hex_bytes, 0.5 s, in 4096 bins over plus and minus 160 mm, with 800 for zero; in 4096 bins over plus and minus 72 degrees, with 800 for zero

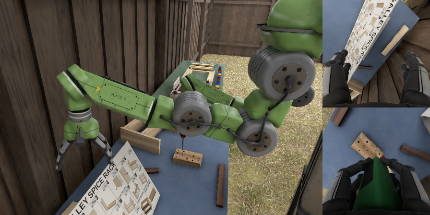R 131 583 952, -3 100 0, -88 -2 -48, 18, tips 20 -16 144, 18 18 145, -18 18 145, -18 -18 145. L -221 442 535, -3 100 2, -97 -3 -25, 126, tips 18 74 147, 18 -74 147, -18 -74 147, -18 74 147. Base. Camera 790, 1 43 90, 100 -3 0

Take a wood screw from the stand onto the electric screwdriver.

8268009697FE7ED800FA280080080080080080080080080080080080080080080080080080000D800800800800800800800800800800800800800800800
